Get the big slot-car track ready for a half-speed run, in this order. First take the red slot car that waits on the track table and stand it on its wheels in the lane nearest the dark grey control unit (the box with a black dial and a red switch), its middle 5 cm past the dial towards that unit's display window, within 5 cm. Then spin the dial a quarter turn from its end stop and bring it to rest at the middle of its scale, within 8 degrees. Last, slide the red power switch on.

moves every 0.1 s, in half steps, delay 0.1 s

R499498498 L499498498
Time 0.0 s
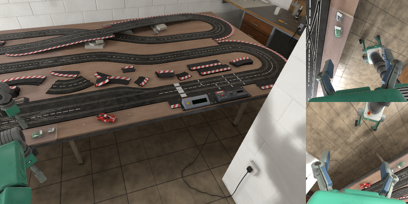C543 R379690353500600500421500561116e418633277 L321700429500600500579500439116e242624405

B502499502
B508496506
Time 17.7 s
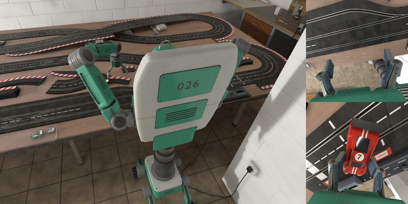C543 R631743595502600503585500448059e638635527 L440700545500600500596500529116e413624467

R570504510501536498500
R567504511501536498500
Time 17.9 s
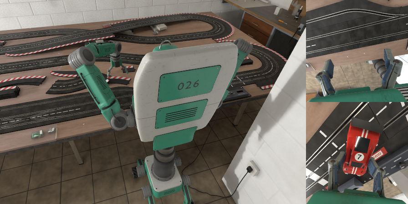C543 R639744596503600503577499436059e640637527 L440700545500600500596500529116e413624467

R567506511501536498500e530532507
R567512511501536498500e530538510
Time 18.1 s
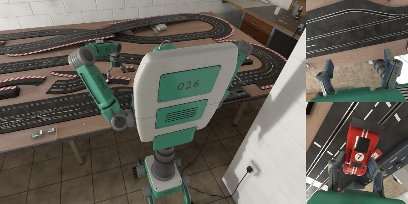C543 R647745598504600502568499426059e643640527 L440700545500600500596500529116e413624466

R566516512501536498500e521536516
R560518513500536497500e524540515
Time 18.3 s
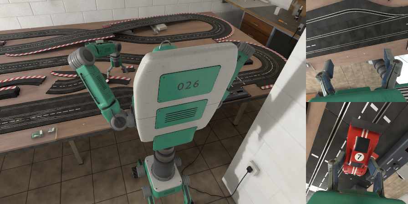C543 R654747599504600502557499418059e646644529 L440700545500600500596500529116e413624466

R554518511500536497500e524542515
R544516508501530498500e520538513
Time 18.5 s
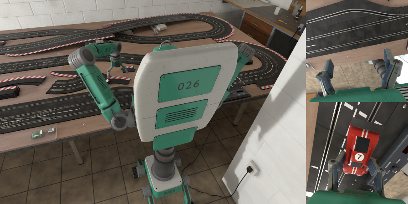C543 R661749601505600501544498410059e649649530 L440700545500600500596500529116e413624466

R531512506501524498500e520534507
R518508503501514498500
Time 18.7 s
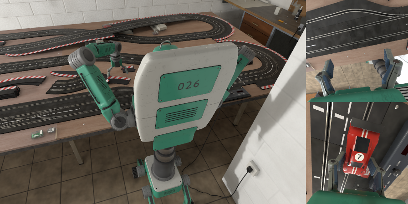C543 R666752602505600500534498406059e651652530 L440700545500600500596500529116e413624466

R509502502
R501496498
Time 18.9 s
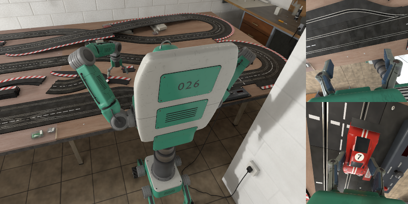C543 R668753603505600500530499405059e652653531 L440700545500600500596500529116e413624466

hold
hold
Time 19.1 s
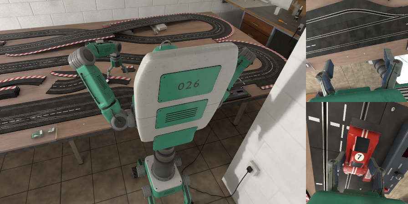C543 R668753602506600500531499405059e652653530 L440700545500600500596500529116e413624466

hold
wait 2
R496494499
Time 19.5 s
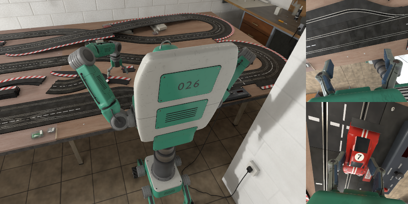C543 R668753602506600500531499405059e652653530 L440700545500600500596500529116e413624466

hold
R497494498
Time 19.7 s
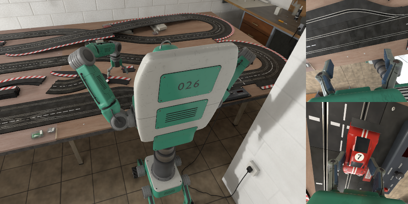C543 R667753603506600500531499405059e651653531 L440700545500600500596500529116e413624466

R498494496
hold
R500496497
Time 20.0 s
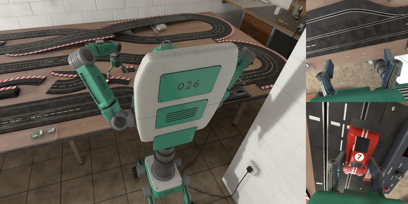C543 R667753603506600500531499405059e651653531 L440700545500600500596500529116e413624466

R503508500
R504520501
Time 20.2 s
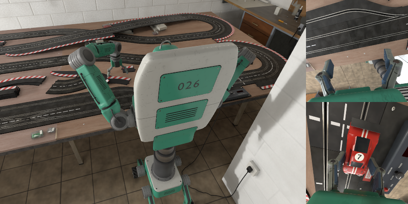C543 R667754603506600500531499405059e652654531 L440700545500600500596500529116e413624466

R503526502
R502524501
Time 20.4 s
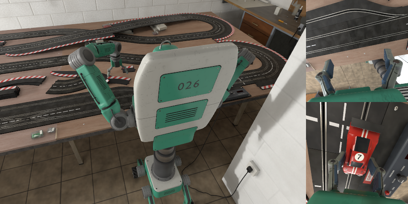C543 R668757603506600500531499405059e652656532 L440700545500600500596500529116e413624466

R501518498
R500512497
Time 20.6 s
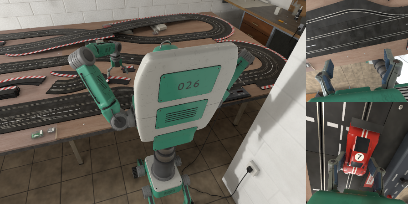C543 R668760604506600500531498405059e652658533 L440700545500600500596500529116e413624466

R500506497
R498502499
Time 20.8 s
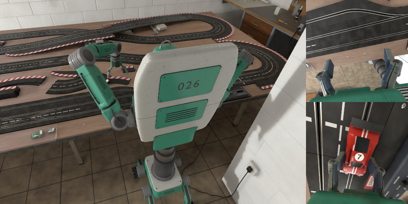C543 R668761604506600500531499405059e652659534 L440700545500600500596500529116e413624466

R498500499
R499500502
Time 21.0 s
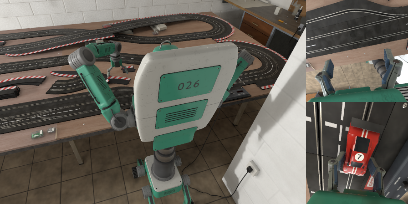C543 R668761604505600500531499405059e652659534 L440700545500600500596500529116e413624466

R498502503
R496502502
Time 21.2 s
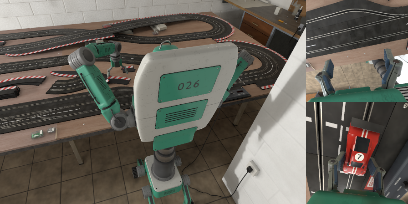C543 R668762604505600500531499405059e652660534 L440700545500600500596500529116e413624466

R498498499
R498498496
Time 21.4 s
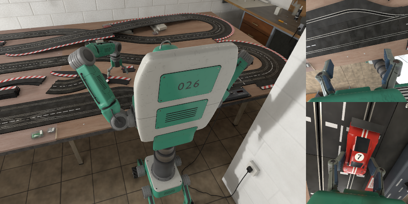C543 R668762604506600500531499405059e652660535 L440700545500600500596500529116e413624466

R498498496502502501500
hold
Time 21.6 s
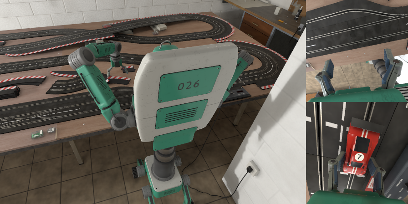C543 R668763604505600501531499405059e652660534 L440700545500600500596500529116e413624466

hold
hold
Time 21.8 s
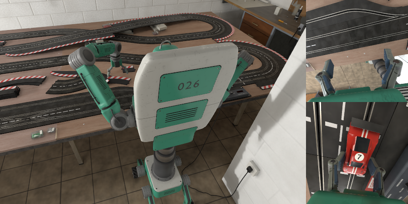C543 R668763604505600501530499405059e653660534 L440700545500600500596500529116e413624466

hold
hold
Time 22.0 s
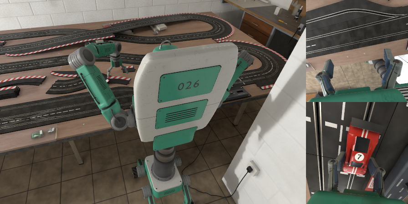C543 R668763604505600501530499405059e653660534 L440700545500600500596500529116e413624466

R500498497500500500521
hold
